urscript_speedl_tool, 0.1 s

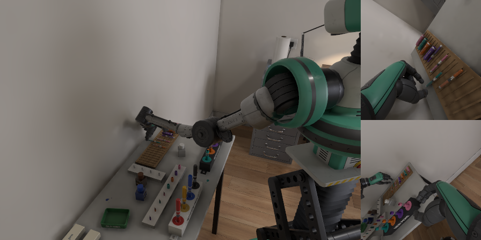R 283 736 1154, -71 30 -64, -51 40 76, 26, tips 15 27 124, 24 67 125, 6 68 125, -10 40 67, -21 39 60. L -152 804 1111, -28 95 12, -39 0 -92, 7, tips 15 -31 125, 15 -62 126, 7 -44 74, -10 -40 66, -21 -39 60. Base. Camera 840, 0 54 84, 100 0 0

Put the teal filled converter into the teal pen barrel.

speedl(in_tool([0.000, 0.000, 0.000, 0.00, 0.00, 0.00]), a=5) # right
rq_move(187) # right
set_thumb([0.000, 0.000, 0.000]) # right
set_index([0.000, 0.000, 0.000]) # right
set_middle([0.000, 0.000, 0.000]) # right
set_ring([0.000, 0.000, 0.000]) # right
set_little([0.000, 0.000, 0.000]) # right
speedl(in_tool([0.016, -0.010, 0.053, 0.02, -0.01, -0.05]), a=5) # left
rq_move(236) # left
set_thumb([0.000, 0.000, 0.000]) # left
set_index([0.000, 0.000, 0.000]) # left
set_middle([0.000, 0.000, 0.000]) # left
set_ring([0.000, 0.000, 0.000]) # left
set_little([0.000, 0.000, 0.000]) # left
set_base([0.000, 0.000, 0.00])
